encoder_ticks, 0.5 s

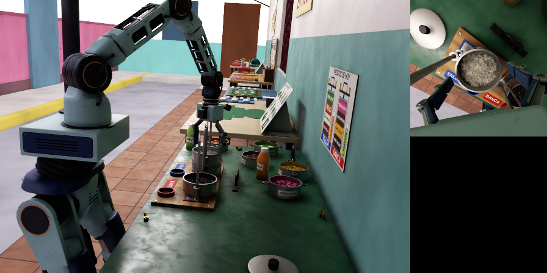R joints -48 49 10 93 -11 39 13, 333 442 119, 0 0 -100, 77 -63 0, 138. Torso joints 422. Base. Camera 492 -1027 548, -11 96 -25, 99 13 5
1498,2602,2161,3107,1917,2495,2198,138,422,0,0,2048

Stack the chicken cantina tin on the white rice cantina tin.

1509,2533,2175,3106,1931,2567,2188,138,422,0,0,2048
